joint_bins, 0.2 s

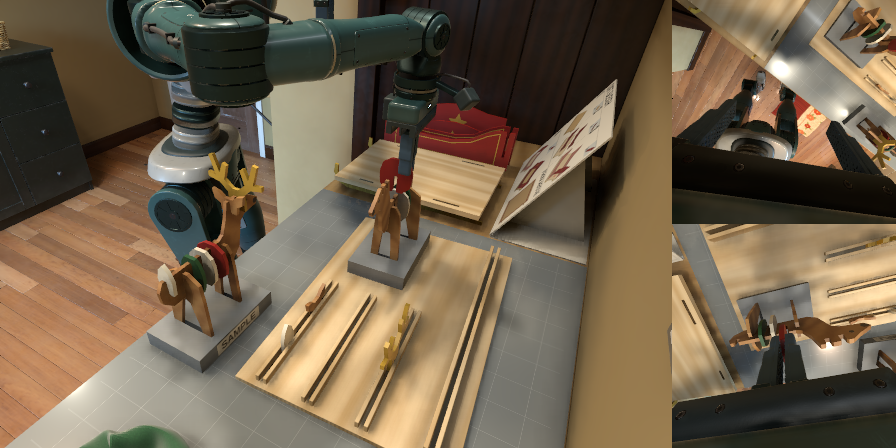R joints 95 59 -94 106 -88 89 -111, 445 -277 220, 0 0 -100, -38 -93 0, 5. L joints 136 6 -100 106 -46 76 -90, 284 -51 374, 0 0 -100, 0 -100 0, 110. Torso joints 496. Base. Camera 373 -945 543, -5 83 -56, 100 8 2

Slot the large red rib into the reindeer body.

127 128 128 128 127 127 128 1 128 128 128 128 128 128 128 255 128 128 128 128
